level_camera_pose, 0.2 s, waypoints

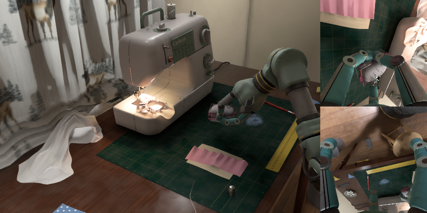R 558 372 753, 0 100 0, -99 0 -16, 142, tips 0 -82 147, 71 41 147, -71 41 147. L 159 514 849, -59 77 24, -80 -54 -25, 36, tips 0 4 146, 5 -5 147, -58 -33 147. Camera 1348, -2 49 87, 100 3 0
R640593438500600500401500484142t500500500i500500500m500500500 L540629462441577524420446475036t500500500i500500500m500500500

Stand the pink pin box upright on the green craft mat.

L555628472444577532417446485021t500489494i484511489m514508501
